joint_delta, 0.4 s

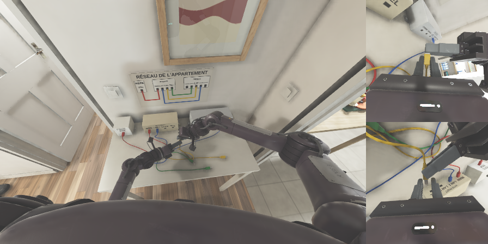R joints 60 26 -85 86 -46 -15 -52, 502 53 99, 18 50 -85, -16 86 48, 20. L joints -15 5 2 92 -48 -1 54, 473 61 90, 66 -71 -24, -22 -49 84, 14. Torso joints 854. Base. Head 5 52. Camera 130 7 738, 61 5 -79, 9 -100 0

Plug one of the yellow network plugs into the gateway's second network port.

R515525511531476506508500 L499501499506502489503486 B500500500 E500500
